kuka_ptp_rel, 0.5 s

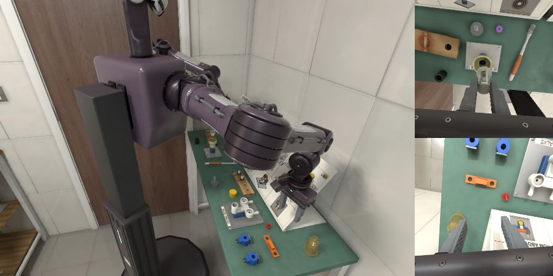R joints 79 122 -101 119 -69 -4 -74, 200 -517 148, 0 1 -100, 34 94 1, 54. L joints 104 17 -114 95 -69 11 132, 470 46 190, 0 0 -100, -58 -82 0, 19. Torso joints 860. Base. Camera -348 -632 701, 66 57 -49, 66 -75 0

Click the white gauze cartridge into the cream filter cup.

R: PTP_REL {A1 -2.10, A2 -8.36, A3 -2.26, A4 -20.65, A5 4.95, A6 6.34, A7 -24.84}
L: PTP_REL {A1 0.62, A2 -0.03, A3 -1.07, A4 0.32, A5 1.06, A6 0.39, A7 0.29}
L: GRIP(0.3)
SET_torso({t1 1.7})
